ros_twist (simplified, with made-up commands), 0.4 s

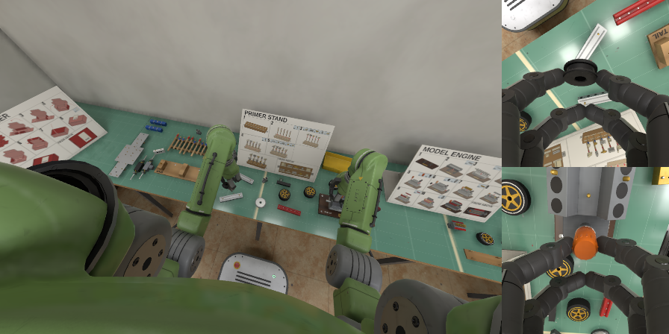R 478 -251 131, 1 0 -100, -99 -12 -1, 16, tips 19 -16 146, 18 16 146, -18 5 142, -18 -6 143. L 401 190 191, 0 1 -100, 51 86 1, 26, tips 18 16 147, 18 -26 146, -18 -6 144, -18 7 144. Base. Camera 99 18 848, 50 13 -85, 26 -97 0

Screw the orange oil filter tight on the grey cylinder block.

right_twist: {linear: {x: 0.033, y: -0.012, z: -0.002}, angular: {x: 0.00, y: 0.01, z: -1.98}}
right_gripper: {position: 0.001}
right_thumb: {thumb_x: -0.001, thumb_y: -0.008, thumb_z: 0.004}
right_index: {index_x: 0.000, index_y: 0.008, index_z: 0.003}
right_middle: {middle_x: 0.000, middle_y: 0.009, middle_z: 0.004}
right_ring: {ring_x: 0.000, ring_y: -0.009, ring_z: 0.003}
left_twist: {linear: {x: 0.000, y: 0.000, z: 0.000}, angular: {x: 0.00, y: 0.00, z: 0.00}}
left_gripper: {position: 0.011}
left_thumb: {thumb_x: 0.000, thumb_y: 0.000, thumb_z: 0.000}
left_index: {index_x: 0.000, index_y: 0.000, index_z: 0.000}
left_middle: {middle_x: 0.000, middle_y: 0.000, middle_z: 0.000}
left_ring: {ring_x: 0.000, ring_y: 0.000, ring_z: 0.000}
cmd_vel: {linear: {x: 0.000, y: 0.000}, angular: {z: 0.000}}
